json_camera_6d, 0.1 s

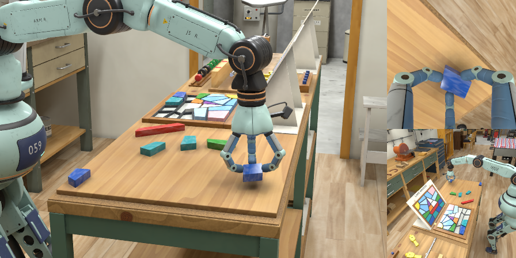R 129 89 1301, 5 96 29, -6 29 -95, 40, tips 0 -26 132, 26 12 132, -28 11 132. Base. Camera 519, 0 -95 -30
{"arm": {"position": [0.129, 0.089, 1.301], "rotation": [0.997, -0.029, -0.067, -0.056, 0.294, -0.954], "gripper": 0.040, "thumb": [0.000, -0.026, 0.132], "index": [0.026, 0.012, 0.132], "middle": [-0.028, 0.011, 0.132]}, "base": [0.000, 0.000, 0.000]}

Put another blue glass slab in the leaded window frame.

{"arm": {"position": [0.112, 0.052, 1.340], "rotation": [0.997, -0.024, -0.080, -0.069, 0.295, -0.953], "gripper": 0.025, "thumb": [0.000, -0.020, 0.130], "index": [0.009, 0.006, 0.123], "middle": [-0.010, 0.007, 0.124]}, "base": [0.000, 0.000, 0.000]}
